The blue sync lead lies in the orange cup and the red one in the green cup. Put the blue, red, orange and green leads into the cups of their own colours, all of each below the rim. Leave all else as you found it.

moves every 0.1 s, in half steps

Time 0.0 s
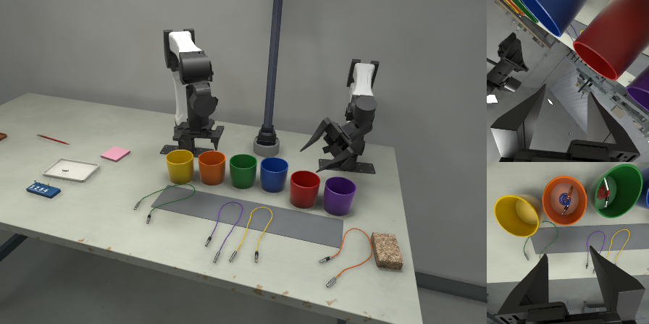C533 R469631470499600499599500487075 L549636457418527450556549433075

R500500500500500500460
R502504502496506501460
R505508503492514503460
R510514511487526506470
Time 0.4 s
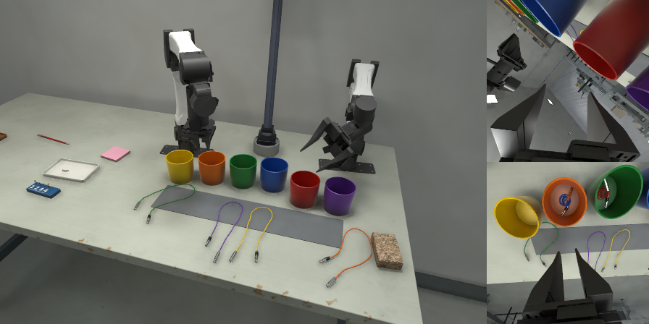C533 R469632471499600499599501486016 L549636457418527450556549433075

R515518520483536507500
R518522526481546507500
R518524530479552507500
R520526527479554509500
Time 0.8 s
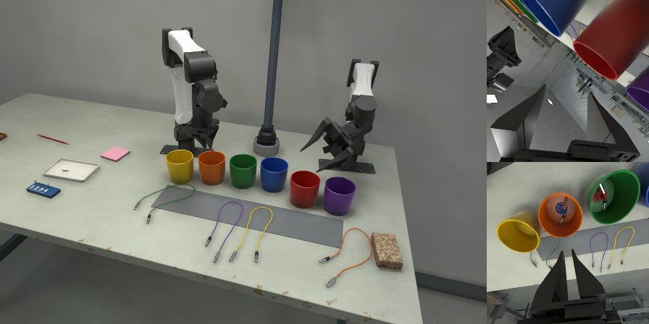C533 R471635477496600492595502470015 L549636457418527450556549433075

R522530527479556509500
R520534525479558509500
R518540524477558507500
R515544518479554507500
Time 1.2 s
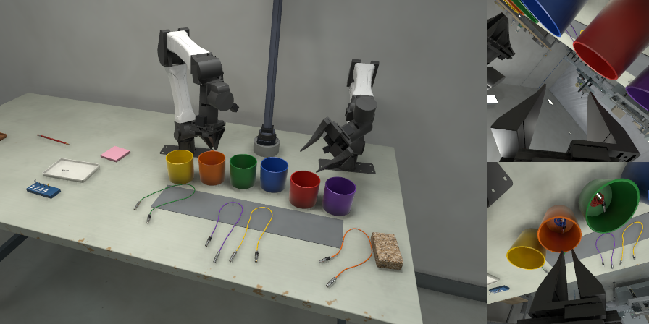C533 R474640483489598486587503450015 L549636457418527450556549433075

R511548506480548505500
R508540497484538502500
hold
hold
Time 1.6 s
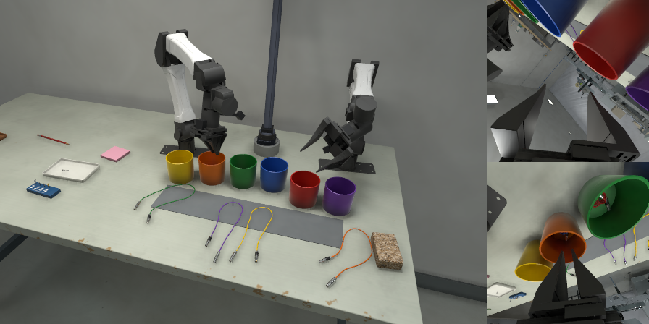C533 R475646485485597484578502437015 L549636457418527450556549433075

R504504485
hold
R499514492
R495536493494500501500
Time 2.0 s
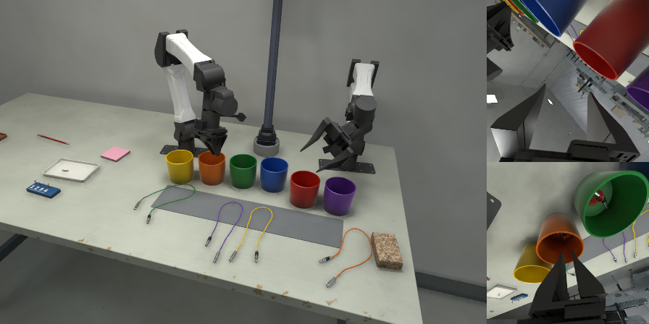C533 R475647485485597483576500435015 L549636457418527450556549433075

R491560493
R491578491
R494582485
R501576482
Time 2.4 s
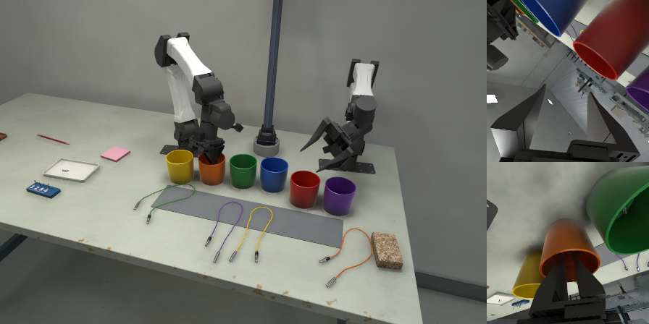C533 R473659486483597484576503435015 L549636457418527450556549433075

R507562477
R509548477
R507536477
R503526481
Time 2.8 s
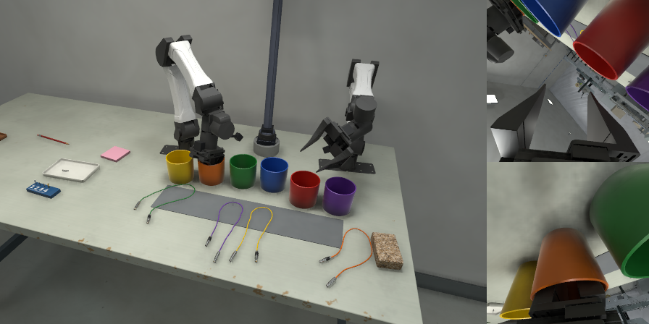C533 R473666485484597482576501435014 L549636457418527450556549433075

R502518488
hold
hold
hold
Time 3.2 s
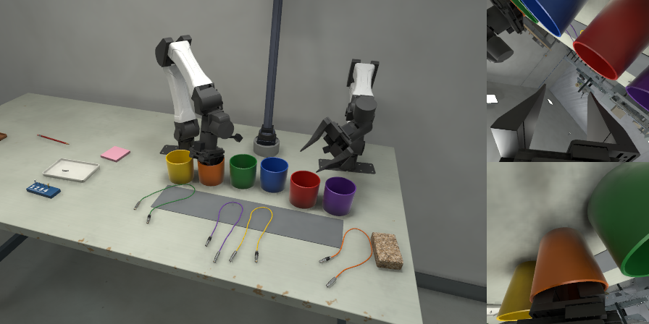C533 R473666484484597481576500435014 L549636457418527450556549433075

hold
R505510493498500498493
R505510493498500498493
R503508493498500498492
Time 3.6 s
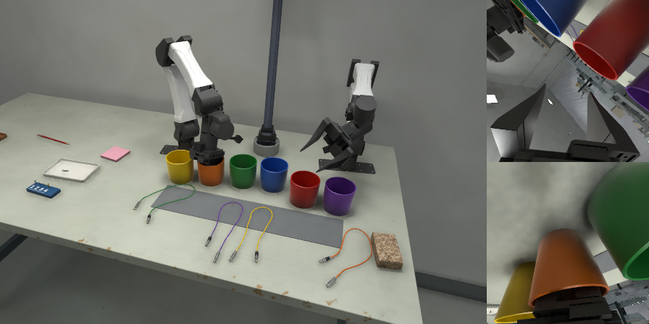C533 R473667483484596479576499435007 L549636457418527450556549433075

hold
R503494504502500498500
R501462508504500497500
R502426512506498497500
R504392514508498497500
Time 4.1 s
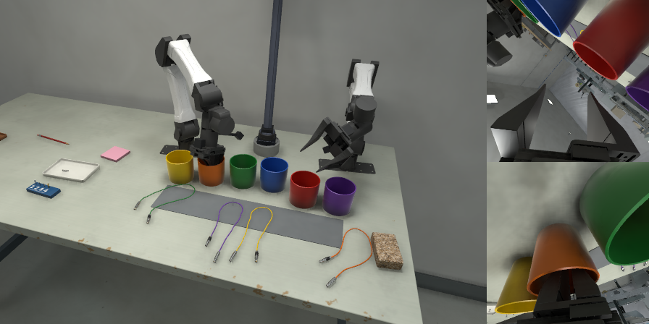C533 R474661482486596477576496435007 L549636457418527450556549433075

R499380522
R494384531514498502500
R489404536517500504500
R489438536
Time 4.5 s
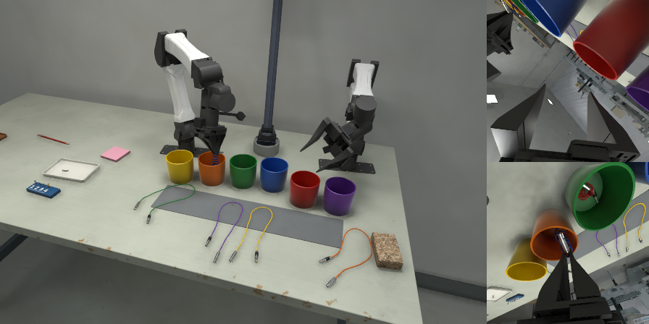C533 R475643482488597477577494436007 L549636457418527450556549433075

hold
hold
hold
R497498510
